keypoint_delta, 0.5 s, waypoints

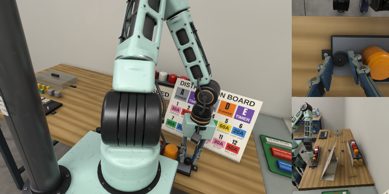R 202 512 459, -1 100 0, -100 -1 10, 33. Base. Camera 558, 4 49 87, 100 -8 0

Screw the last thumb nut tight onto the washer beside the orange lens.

R499500500476500549526500449
